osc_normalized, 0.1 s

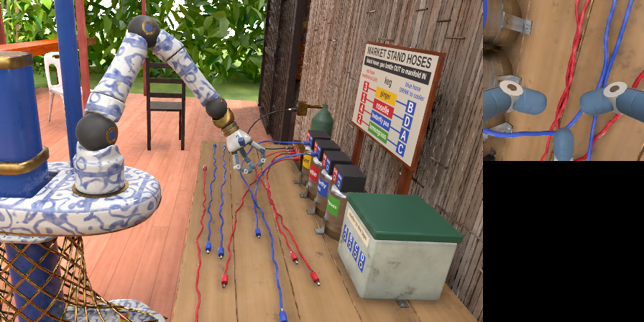R 539 164 127, 58 -19 -79, -74 26 -62, 32, tips 0 -24 133, 20 12 133, -21 12 132. Base. Camera 404 -1018 606, 7 93 -36, 100 -4 7

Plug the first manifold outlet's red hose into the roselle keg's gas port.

[0.025, -0.079, -0.014, 0.000, 0.000, -0.054, 0.64, 0.000, 0.006, 0.000, -0.006, -0.003, 0.000, 0.006, -0.003, 0.000, 0.000, 0.000, 0.000]
